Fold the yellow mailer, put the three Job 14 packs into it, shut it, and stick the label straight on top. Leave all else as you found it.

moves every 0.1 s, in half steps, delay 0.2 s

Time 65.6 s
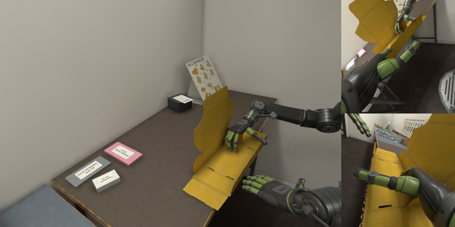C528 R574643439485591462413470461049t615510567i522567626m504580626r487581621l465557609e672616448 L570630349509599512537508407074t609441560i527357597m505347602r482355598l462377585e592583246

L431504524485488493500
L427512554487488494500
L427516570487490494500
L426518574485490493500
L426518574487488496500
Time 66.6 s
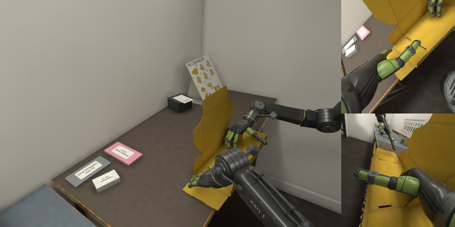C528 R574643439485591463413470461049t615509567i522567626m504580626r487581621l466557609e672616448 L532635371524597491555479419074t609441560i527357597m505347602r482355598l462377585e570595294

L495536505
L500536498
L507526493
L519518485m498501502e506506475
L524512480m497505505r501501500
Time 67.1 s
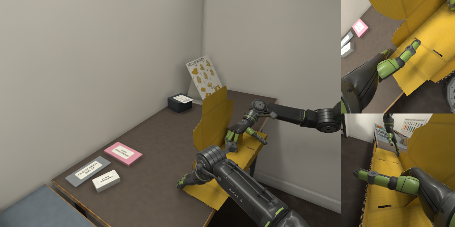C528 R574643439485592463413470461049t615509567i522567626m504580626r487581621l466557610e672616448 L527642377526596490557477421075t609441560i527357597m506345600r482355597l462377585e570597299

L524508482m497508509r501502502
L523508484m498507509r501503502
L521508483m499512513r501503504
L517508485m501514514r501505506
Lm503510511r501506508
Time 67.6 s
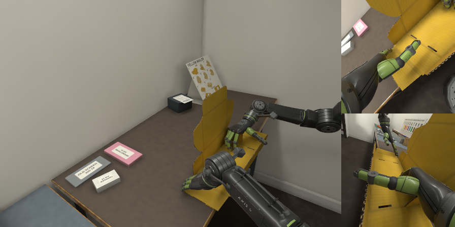C528 R574643439485591463413470461049t615509567i522567626m504580626r487581621l466557610e672616448 L532643373524597491558479421076t609441560i527357597m502343598r482354595l462377585e572598292

L505498497m505511511r501506507
L497476504m506512512r500505506
L493468507m507512511r500504504
L495480505m505505505r499498497
Lm499494494r499496495
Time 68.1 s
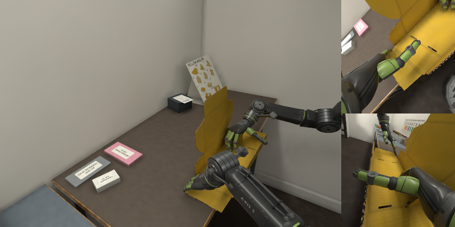C528 R574643439485591462413470461050t615508566i522567626m504580626r487581621l467558610e672616448 L532639372525596490558477422070t609441560i527357597m507354610r483360603l462377585e571596293

Lm495490491r499495495
Lm495492492r500497497
Lm497495495
L502500502r500499499
L504498503r500496495
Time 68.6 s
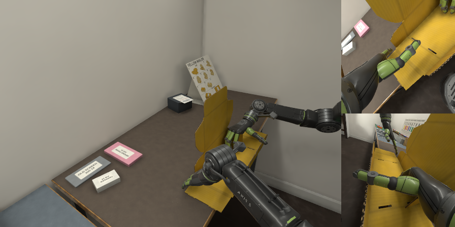C528 R574643439485591462413470461050t615508566i522567626m504580626r487581621l467558610e672616448 L531638373526596489557476422074t609441560i527357597m505348604r482356598l462377585e570595293

hold
Lr500498498
L500500502
hold
L497498504500502500500t499510511i498515514m499522516r503524519l504507509
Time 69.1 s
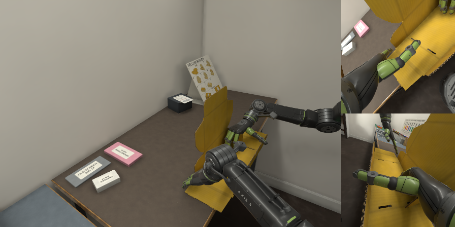C528 R574643439485591462413470461050t615508566i522567626m504580626r487581621l467558610e672616448 L532638373526596489557476422074t609441560i527357597m505346602r482354596l462377585e570595294

L491498506508512503500t487528533i494556528m499559523r505552526l510527522
L482498511515524505500t466540550i495554526
L478498512520528503500t438542551i497541513
L477498514520528503500t417529533i499518502m500513500r501514501l502508504
L477498514520528503500i500506500m500512500r500512500l501509503
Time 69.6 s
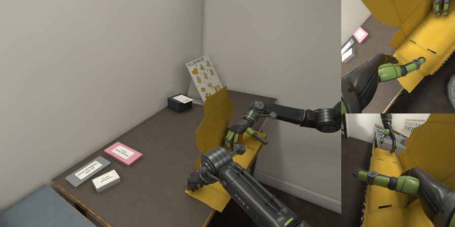C528 R574643439485591462413470461050t615508566i522567626m504580626r487581621l467558610e672616448 L528637375522598496543487411062t566485617i521412625m504404625r487405622l472405607e570595294

L475498516520528503500t464505502i500504500m500512500r500511500l501509502
L475498516519528505500t489499499m500505500r500504500
L477498516519528505500t498495499m500505500r500503500l501503500
L475500516520528503500t500492500i500506500
L475500518520528503500t500497500i500501500
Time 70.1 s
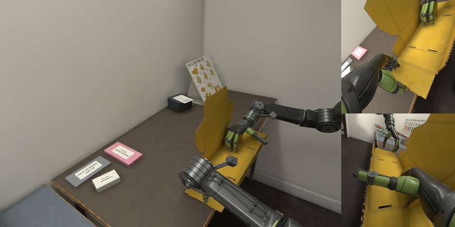C528 R574643439485591462413470461050t615508566i522567626m504580626r487581621l467558610e672616448 L522637379519598508520504402060t515492624i521418625m504415625r487416622l472415609e569595300

L474498520519528505500t500488500i500506500m500503500
L476498518517526505500t500501500i500497500m500500501
L486498510510516504500
Lm500499500
L500500500
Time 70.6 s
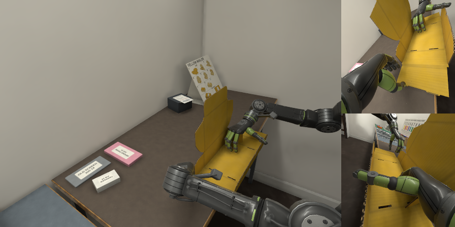C528 R574643439485591462413470461050t615508566i522567626m504580626r487581621l467558610e672616448 L516637384519596520497521402052t515486624i521420625m504418626r487417622l472415609e566590313

hold
L497500504
L486500520
L479500537
L490500545
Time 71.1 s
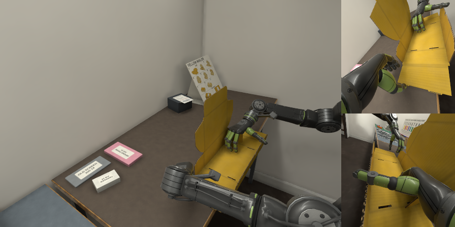C528 R574643439485591462413470461050t615508566i522567626m504580626r487581621l467558610e672616448 L514637387519596520497521402055t515488624i521418625m504418625r487417622l472415609e565587317

L504500545
L517500544500500502500
L523500541
L523502518499494504500
L527498499501488506500
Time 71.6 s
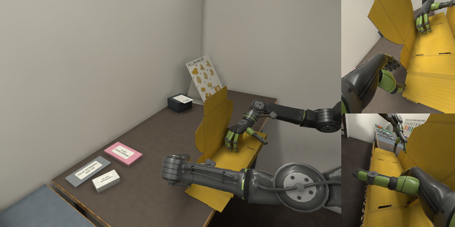C528 R574643439485591462413470461050t615508566i522567626m504580626r487581621l467558610e672616448 L516638397518596520496521402055t515488624i521418625m504418625r487417622l472415609e566583328

L531498485501486506500
L531498485501486504500e512538429
L531496487501486506500e514528433
L541496487499478508500
L551496489496470510500
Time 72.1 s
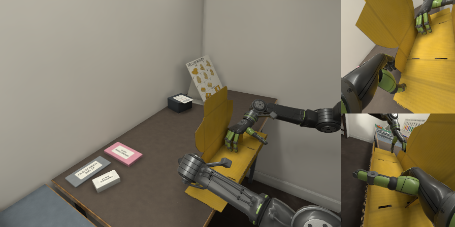C528 R574643439485591462413470461050t615508566i522567626m504580626r487581621l467558610e672616448 L524637394508597521510520403055t515488624i521418625m504418625r487417622l472415609e570596308

L554494495494466511500
L552494503494466509500
L549494509497466506500
L548496515497464504500
L547496520497462504500
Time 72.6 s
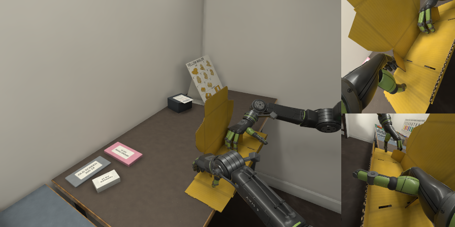C528 R574643439485591462413470461050t615508566i522567626m504580626r487581621l467558610e672616448 L535636393495598517537518409055t515488624i521418625m504418625r487417622l472415609e577604295

L546496528500464502500
L544498540499466506500
L540500550498468512500
L530502558498476514500
L517504564499484516500
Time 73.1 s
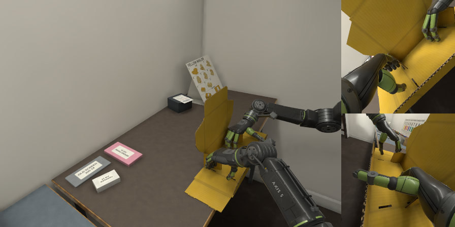C528 R574643439485591462413470461050t615508566i522567626m504580626r487581621l467558610e672616448 L548636403483598512566521428055t515488624i521418625m504418625r487417622l472415609e586614305

L505506566501490518500
L497506560501496518500
L496504536
L498500502500500500500
L499496449498504486500
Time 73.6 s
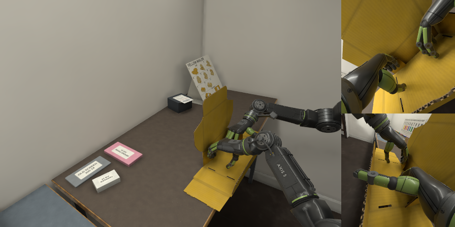C528 R574643439485591462413470461049t615509567i522567626m504580626r487581621l466557610e672616448 L548637416470595511567529432054t515488624i521418625m504419625r487417622l472415609e591616320

L494494410498508477500m500498500
L468498403499506484500e473488412
L442504413499504494500e472480418
L431504417501510496500m500501500
L439502418501518496500m500501500
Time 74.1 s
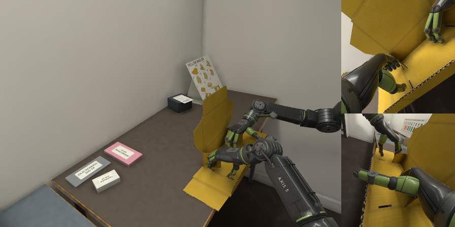C528 R574643439485591463413470461049t615509567i522567626m504580626r487581621l466557610e672616448 L540637394482598512566521428056t515488624i521418625m504417625r487417622l472415609e586614301

L465498421502520498500
L497496424504522499500
L535498431503522496500
L560500435503520496500
L570500437504522499500
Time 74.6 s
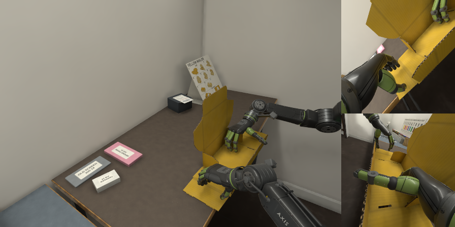C528 R574643439485591463413470461049t615509567i522567626m504580626r487581621l466557609e672616448 L537637375486598517553522418055t515488624i521418625m504418625r487417622l472415609e584605276

L572500436504522499500
L572500438503522496500
L562500446503520496500
L536500470
L512500492
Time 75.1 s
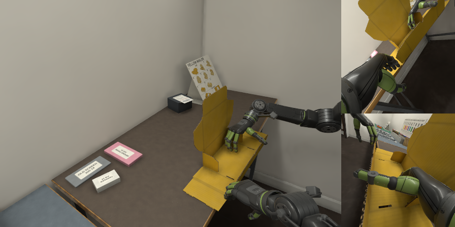C528 R574643439485591463413470461049t615509567i522567626m504580626r487581621l466557609e672616448 L556637358490597523535525410055t515488624i521418625m504418625r487417622l472415609e592592253

L500500502498502498500
hold
hold
L517502519
L536504537
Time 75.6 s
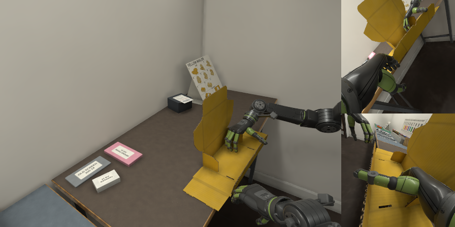C528 R574643439485591463413470461049t615509567i522567626m504580626r487581621l465557609e672616448 L558637356492597523534524409055t515488624i521418625m504418625r487417622l472415609e592591251

L543504546
L535504545
L503500539
L469494535498498500500
L453492534
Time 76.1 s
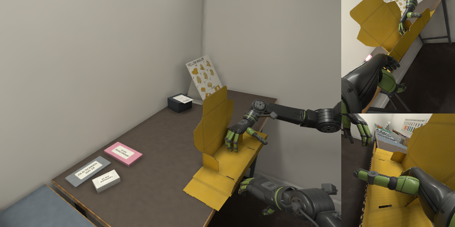C528 R574643439485591463413470461049t615509567i522567626m504580626r487581621l465557610e672616448 L564637367492597522534524409055t515488624i521418625m504418625r487417622l472415609e593601260

L453492536498498500500
L461492540498498500500
L470492545498498500500m500499500
L485492552498498500500
L496492558498498500500m500498500
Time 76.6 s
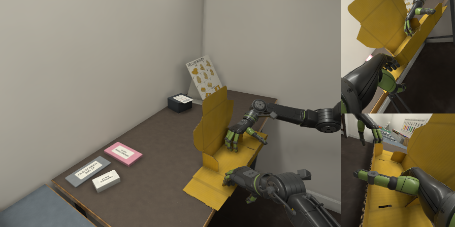C528 R574643439485592463413470461049t615509567i522567626m504580626r487581621l466557609e672616448 L555635376492598521536522409055t515488624i521418625m504419625r487418622l472415609e586604272

L504494556496504499500
L510496548496512499500
L517498542496522499500m500501500
L520498534494530499500i500498500m500501500
L518500524496534499500
